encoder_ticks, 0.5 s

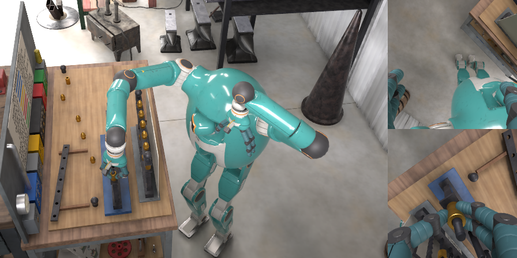R joints 119 39 -94 60 -69 93 -65, 576 -112 1088, 3 -11 -99, 33 -94 11, 8, tips 0 -12 143, 12 13 144, -12 14 145. L joints 133 80 -65 112 -42 113 -15, 276 208 1276, 0 0 -100, 0 -100 0, 126, tips 0 75 145, 12 -74 147, -12 -74 147. Torso joints 472. Base. Camera 1212 689 2446, -55 -39 -73, -63 78 6
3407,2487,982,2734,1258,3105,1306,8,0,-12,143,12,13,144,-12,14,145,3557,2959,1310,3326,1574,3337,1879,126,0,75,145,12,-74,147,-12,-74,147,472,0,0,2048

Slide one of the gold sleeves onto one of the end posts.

3406,2486,980,2733,1258,3105,1305,10,0,-14,143,12,14,145,-12,16,145,3557,2959,1310,3326,1574,3337,1879,126,0,75,145,12,-74,147,-12,-74,147,472,0,0,2048
